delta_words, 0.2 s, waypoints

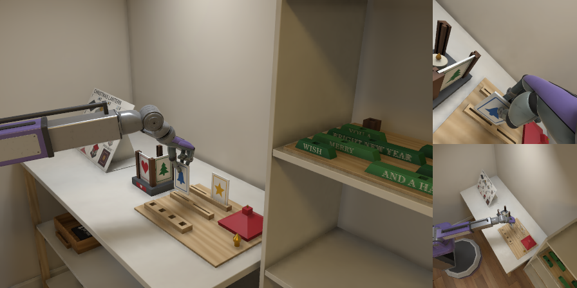R -115 560 1260, 5 100 -7, 74 1 67, 0, tips 15 41 121, 24 55 121, 5 55 122, -8 28 65, -17 31 57. Base. Camera 1494, 0 35 94, 100 -1 0

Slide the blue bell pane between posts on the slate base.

R left 10 up 80 away 10 tipaway 1 tipright 1t502517493i497492497m500492496r500500498l501500501 B500501500
